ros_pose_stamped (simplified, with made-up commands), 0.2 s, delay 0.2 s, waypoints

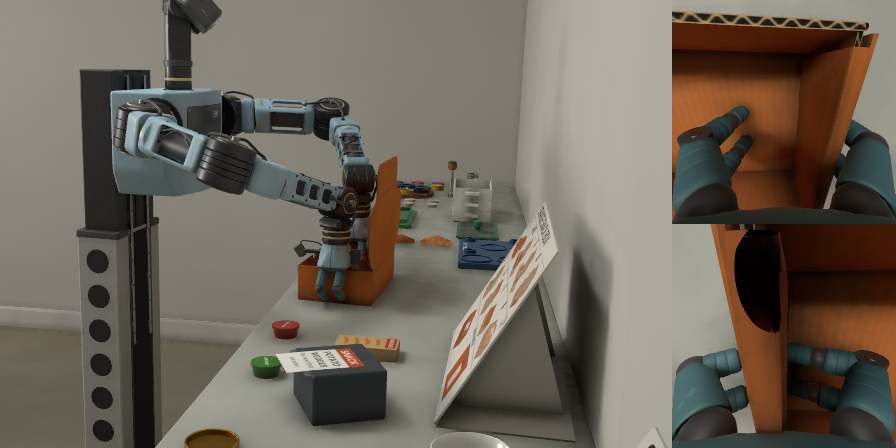R 459 -130 -5, 1 -5 -100, 1 100 -5, 5, tips 19 -12 106, 19 8 103, -19 8 103, -19 -12 104. L 460 87 19, 0 6 -100, -1 100 6, 72, tips 19 44 131, 19 -44 131, -19 -44 131, -19 44 131. Base. Camera 856 -1765 502, -23 95 -19, 97 24 2
right_pose: {position: {x: 0.4589, y: -0.1299, z: -0.0049}, orientation: {x: 0.006, y: 1.000, z: -0.026, w: 0.004}}
right_gripper: {position: 0.0047}
right_thumb: {thumb_x: 0.0185, thumb_y: -0.0124, thumb_z: 0.1059}
right_index: {index_x: 0.0186, index_y: 0.0085, index_z: 0.1030}
right_middle: {middle_x: -0.0186, middle_y: 0.0085, middle_z: 0.1028}
right_ring: {ring_x: -0.0186, ring_y: -0.0124, ring_z: 0.1038}
left_pose: {position: {x: 0.4598, y: 0.0872, z: 0.0194}, orientation: {x: -0.003, y: 1.000, z: 0.028, w: 0.001}}
left_gripper: {position: 0.0721}
left_thumb: {thumb_x: 0.0186, thumb_y: 0.0439, thumb_z: 0.1307}
left_index: {index_x: 0.0186, index_y: -0.0444, index_z: 0.1311}
left_middle: {middle_x: -0.0186, middle_y: -0.0442, middle_z: 0.1310}
left_ring: {ring_x: -0.0186, ring_y: 0.0439, ring_z: 0.1307}
base: {forward: 0.0000, left: 0.0000, turn_left: 0.000}

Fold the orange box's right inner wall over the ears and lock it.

right_pose: {position: {x: 0.4601, y: -0.1295, z: 0.0225}, orientation: {x: 0.004, y: 0.999, z: -0.033, w: -0.002}}
right_gripper: {position: 0.0280}
right_thumb: {thumb_x: 0.0185, thumb_y: -0.0246, thumb_z: 0.1077}
right_index: {index_x: 0.0186, index_y: 0.0233, index_z: 0.1070}
right_middle: {middle_x: -0.0186, middle_y: 0.0228, middle_z: 0.1068}
right_ring: {ring_x: -0.0186, ring_y: -0.0249, ring_z: 0.1079}
left_pose: {position: {x: 0.4599, y: 0.0876, z: 0.0414}, orientation: {x: 0.000, y: 0.999, z: 0.039, w: -0.001}}
left_gripper: {position: 0.0751}
left_thumb: {thumb_x: 0.0186, thumb_y: 0.0445, thumb_z: 0.1307}
left_index: {index_x: 0.0186, index_y: -0.0466, index_z: 0.1311}
left_middle: {middle_x: -0.0186, middle_y: -0.0438, middle_z: 0.1306}
left_ring: {ring_x: -0.0186, ring_y: 0.0443, ring_z: 0.1307}
base: {forward: 0.0003, left: 0.0006, turn_left: 0.000}
